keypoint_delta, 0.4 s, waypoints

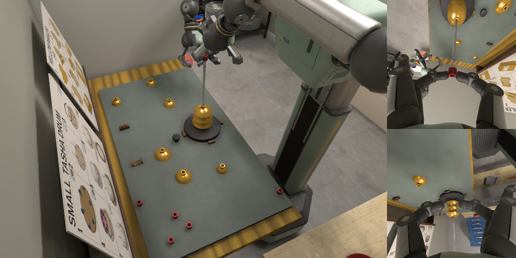R 5 652 955, 9 85 -52, 99 -1 16, 25, tips 0 -22 129, 23 101 131, 0 20 131, -23 102 129. L 40 453 719, -29 85 44, -81 3 -58, 11, tips 0 17 129, 23 -87 142, 0 -12 131, -23 -89 140. Base. Camera 1680, 0 74 67, 100 0 0

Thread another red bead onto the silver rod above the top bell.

R500500500t500500500i500503497m500500500r500500500 L500597500508501505490502492t500492496i500500500m500511493r500499500 B500500500
